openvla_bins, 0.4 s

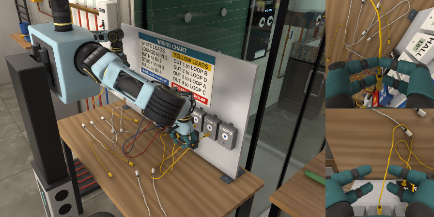R 86 157 1120, 2 86 51, -62 -38 68, 24, tips 19 -20 110, 19 20 109, -19 20 109, -19 -20 109. L -234 -184 1471, 4 88 48, 45 -44 78, 0, tips 19 4 107, 19 -5 108, -19 -11 107, -19 11 107. Base. Camera 884, 1 -87 -49

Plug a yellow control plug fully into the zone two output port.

128 128 128 128 128 128 56 128 128 128 128 128 128 128 128 128 128 128 128 131 51 87 128 128 128 0 128 128 128 128 128 128 128 128 128 128 128 128 128 128 128
